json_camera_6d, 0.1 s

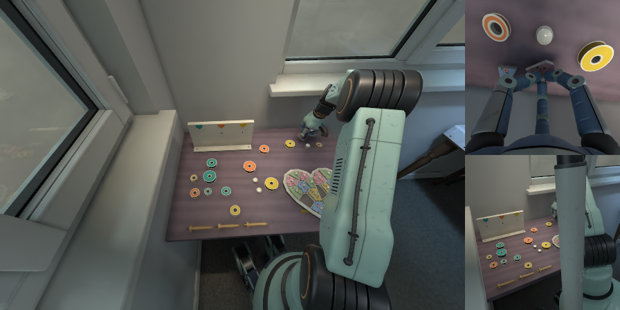R 385 -113 833, -5 47 88, -96 -26 9, 7, tips 0 -11 145, 10 6 146, -11 5 146. Base. Camera 632, 0 -61 -79
{"arm": {"position": [0.385, -0.113, 0.833], "rotation": [-0.272, 0.842, -0.466, -0.961, -0.261, 0.090], "gripper": 0.007, "thumb": [0.000, -0.011, 0.145], "index": [0.010, 0.006, 0.146], "middle": [-0.011, 0.005, 0.146]}, "base": [0.000, 0.000, 0.000]}

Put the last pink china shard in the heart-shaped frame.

{"arm": {"position": [0.378, -0.106, 0.793], "rotation": [-0.504, 0.741, -0.443, -0.863, -0.453, 0.224], "gripper": 0.000, "thumb": [0.000, -0.008, 0.143], "index": [0.004, 0.004, 0.143], "middle": [-0.004, 0.003, 0.143]}, "base": [0.000, 0.000, 0.000]}
